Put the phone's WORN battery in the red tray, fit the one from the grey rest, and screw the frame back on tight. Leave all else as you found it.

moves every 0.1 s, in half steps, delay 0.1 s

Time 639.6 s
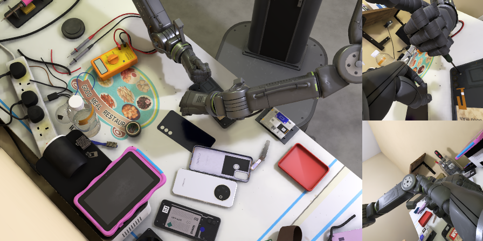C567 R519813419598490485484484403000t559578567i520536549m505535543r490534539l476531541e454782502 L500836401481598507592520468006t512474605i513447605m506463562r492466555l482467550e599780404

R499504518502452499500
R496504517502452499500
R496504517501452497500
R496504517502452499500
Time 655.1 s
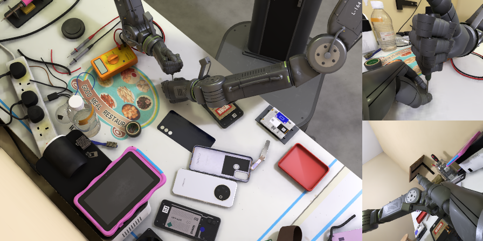C567 R500814426598490484483485403000t559578567i520536549m505535543r490534539l476531541e450773507 L486843425484577562597500524006t514474604i513448605m506463562r492466555l482467550e585787416

hold
hold
Lt498500500
R501498502
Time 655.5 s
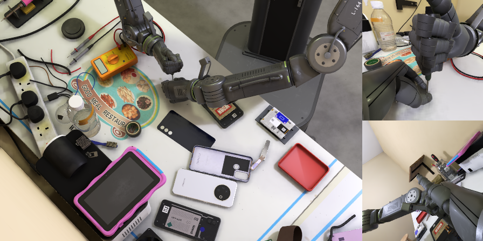C567 R500814426598490484483485403000t559578567i520536549m505535543r490534539l476531541e450773507 L486843425485577562597500524006t513474604i513448605m506463562r492466555l482467550e585787416

R498496501
R498494501 Lt497500500
L503502501
R501498502
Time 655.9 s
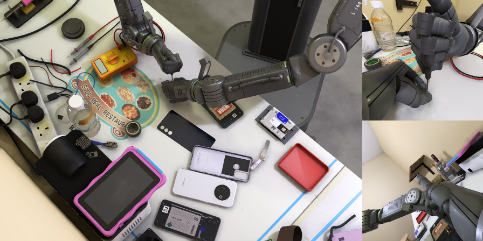C567 R499814426598490484483485403000t559578567i520536549m505535543r490534539l476531541e449773507 L486843425485577562597500524005t513473604i513448605m506463562r492466555l482467550e585787416

Li500499500
hold
hold
hold
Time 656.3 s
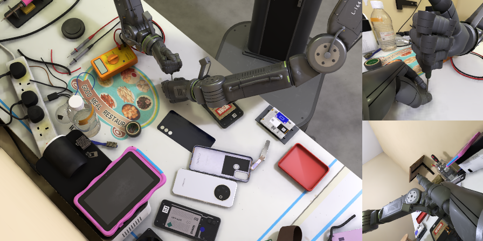C567 R499814426598490484483485403000t559578567i520536549m505535543r490534539l476531541e449773507 L486843425485577562597500524006t513474605i513448605m506463562r492466555l482467550e584787416

Lt498497500i500503500
Lt499495500i500505500
hold
Lt499494500i501505500
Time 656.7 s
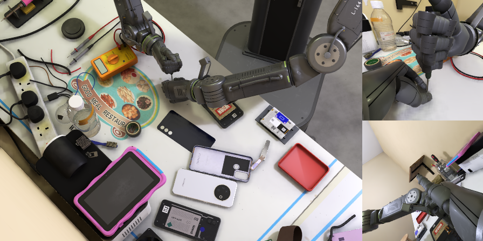C567 R499814426598490484483485403000t559578567i520536549m505535543r490534539l476531541e449773507 L486843425485577562597500524002t514471605i513451606m506463562r492466555l482467550e584787416

Lt499494500i501505500
Lt499494500i501505500
Lt498496498i500503499
R503498501 Lt498494497i500504498m500500498r500500498l500500498
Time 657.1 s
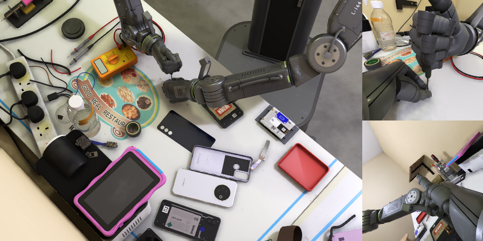C567 R499814426598490484483485403000t559578567i520536549m505535543r490534539l476531541e449773507 L486843425485577562597500524000t515467606i514456606m506463562r492466555l482467550e585787416

Li500503498m500500497
Lt498490498i501505499r500500497
Lm500500497l500500498
Lr500500498
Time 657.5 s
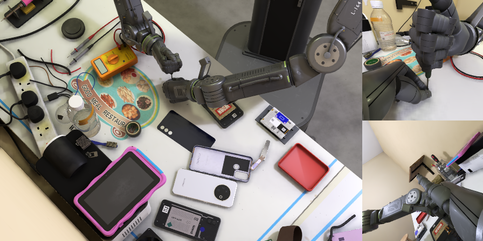C567 R499813426598490484483485403000t559578567i520536549m505535543r490534539l476531541e449773507 L486843425485577562597500524000t515467605i514458605m506463559r492466553l482467548e584787416

hold
Li501506498m500500499r500499498l500499499
hold
hold
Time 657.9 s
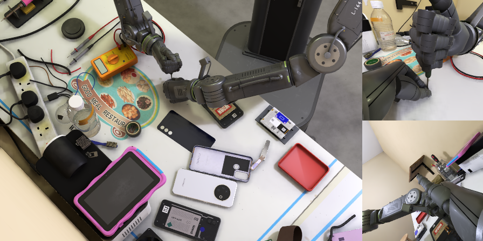C567 R499813426598490484483485403000t559578567i520536549m505535543r490534539l476531541e449772507 L486843425485577562597500524000t515466606i514457606m506463557r492466551l482466546e584787416

R503494501
R503490501
R503486501
R503484501
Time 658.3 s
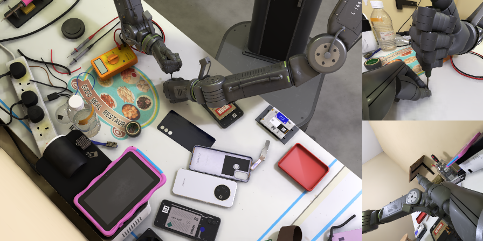C567 R499813426598490484483485403000t559578567i520536549m505535543r490534539l476531541e449772507 L486843425485577562597500524000t515466605i515458605m506463557r492465550l482466546e584787416

R502480504
R501478508 Li500504499
Lt498497499i500504499m500500501r499500501
Lm500501502r500500502l501501501
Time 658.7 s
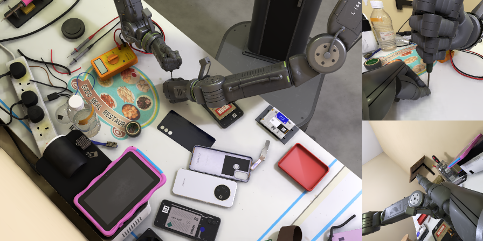C567 R499809427598490484482485403000t559578567i520536549m505535543r490534539l476531540e448769509 L486843425485577562597500524000t515464605i514457606m506463557r492465550l482466546e584787416

Lm500501503r500500503l501501502
R503498501
Ll500500501
hold
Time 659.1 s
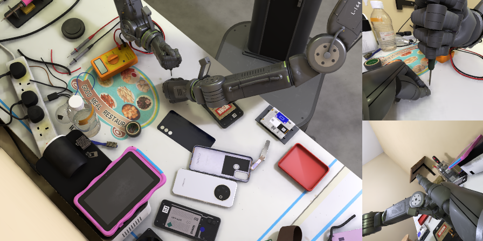C567 R499809427598490484483485403000t559578567i520536549m505535543r490534539l476531540e448769509 L485843425485577562597500524000t515464605i514456606m506464560r492465553l483467548e584787416

Lt498497499i501504499r500501501
Lt498502499i500500499m500500501l500500501
Lt498508500i499494500m500500502r500500502
Lt498509500i499492500l500500502
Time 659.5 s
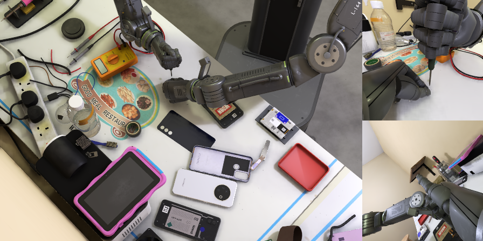C567 R499809427598490484483485403000t559578567i520536549m505535543r490534539l476531540e448769509 L485843425485577562597500524000t515465605i514455606m506464560r492466554l482467549e584787416

Lt498509500i499491500r500500501
Lt498507499i499492498
Lt498506500i499493499
hold
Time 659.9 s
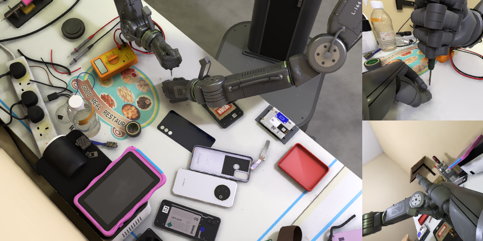C567 R499809427598490484483485403000t559578567i520536549m505535543r490534539l476531540e448769509 L486843425485577562597500524004t514473604i513449604m506464562r492466555l482467550e584787416

Lt498500500i500499500
Lt501483494i503516494m500500499r500500498l500500498
Lt503469485i506529485m500500497
Lt505466479i507532480r500500497l501500498
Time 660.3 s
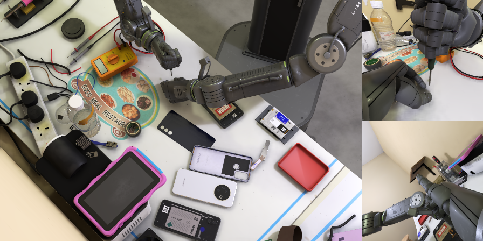C567 R499809427598490484483485403000t559578567i520536549m505535543r490534539l476531540e448769509 L486843425485577562597500524000t514465601i515456601m506464561r492466554l482467549e585787416

Lt504473483i505524484m500500497l501500498
Lt500510504i498490505m499500503r500500502l500500502
Lt501511504i498490504r500500502l500500502
Lm500500502
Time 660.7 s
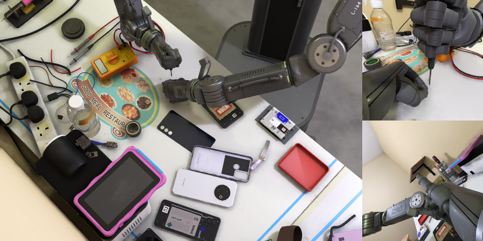C567 R499809427598490484483485403000t559578567i520536549m505535543r490534539l476531540e448769509 L486843425485577562597500524000t513465602i514454604m505464560r492466554l482467549e585787416

Lt499510502i499493501m500499501r500500501l500500501
Lt498509501i499494501
Lt498508501i499494501
Lt498507501
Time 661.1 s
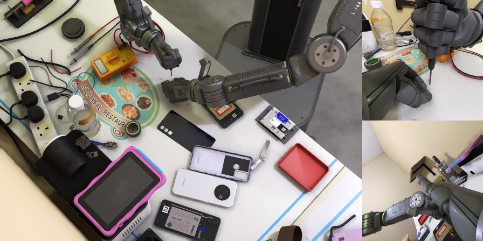C567 R499809427598490484483485403000t559578567i520536549m505535543r490534539l476531540e448769509 L486843425485577562597500524007t514475604i513447605m505463562r492466555l482467550e585787416

Li499495501
Lt497504500
Lt497503500
Lt497502500
Lt497501500
Lt497500500
R501498502 Lt498498500i499500500
R499492509 L504496498t499491498i501508498
R499484513 L505490496t501475491i504523490m500501497r500500498l500500498
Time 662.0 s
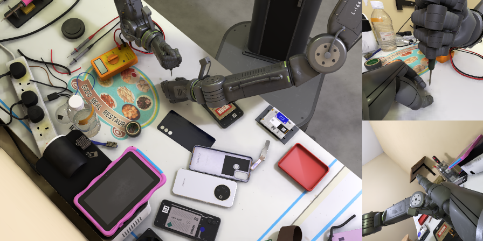C567 R499809427598490484483485403000t559578567i520536549m505535543r490534539l476531540e448769509 L486843425485577562597500524011t513478605i513446605m505463562r492466555l482467550e585787416

R497468508 L511480491t504464482i507534481m500500497
R498452494500502500500 L518472486t504474485i505524485m500500497r500500497l501500498
R497444482500508500500 L525468483t501509503i498489504m500500502r500500502l500500501
R498444475500518500500 L530470479499500498500i497487505r500500502
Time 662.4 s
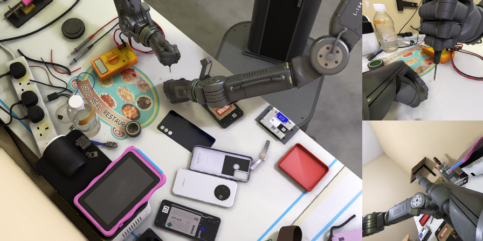C567 R498803428598490483482485403000t559578567i520536549m505535543r490534539l476531540e447765512 L487840423485577562597500524000t509463600i515461600m505463559r492466553l482467548e588785412

R495452467498534501500 L538478471491494489500m500500502
R493458464498548501500 L545488464480488478500m500500501
R494464459500556500500 L552494459472482469500t500502501e522424445
R496466458500558500500e502504506 L558498456467482464500i500499500e512416452
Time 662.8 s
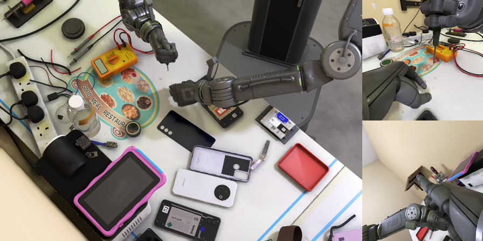C567 R497795421592490463462484409000t559578567i520536549m505535543r490534539l476531540e447762515 L494837417488582556596494528005t513473604i513448605m505463562r492466555l482467550e593778405

R497468458500558500500e503514497 L559500454467480462500e503420462
R496470460500556500500 L558502452467480462500e499430472
R499480472502540499500 L558502452467478462500
R500490485502522499500 L556502453467478462500
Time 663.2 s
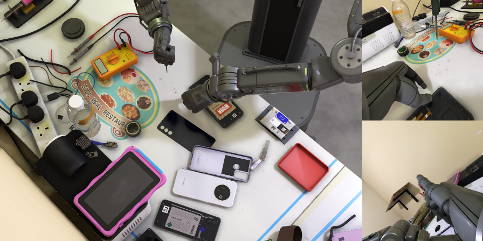C567 R495790413575489435434484426000t559578567i520536549m505535543r490534539l476531540e447765514 L504838409502593538589481542006t513474605i513448605m505463563r492466555l482467550e594765399

R500496496 L556502453467478462500
L553502456467480464500
L539500469478486473500
hold
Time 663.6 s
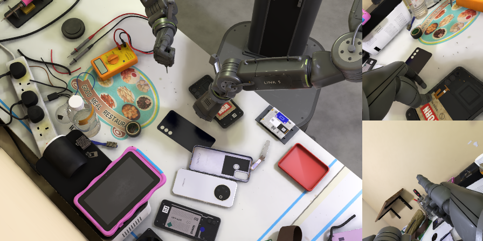C567 R494789411571490431430485430000t559578567i520536549m505535543r490534539l476531540e447766514 L514839400519596520577473557006t513474605i513448605m505463563r492466555l482467550e593759397

hold
hold
hold
Lt500501500i500498500
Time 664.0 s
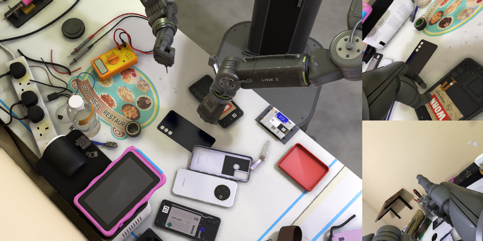C567 R494789411571489431430485430000t559578567i520536549m505535543r490534539l476531540e447766514 L515839399523596518575471559006t513474605i513448605m505463563r492466555l482467550e592758398

Lt500508502i499489502
Lt500521502i499476502
Lt500530499i500469499
Lt500527497i501476496
hold
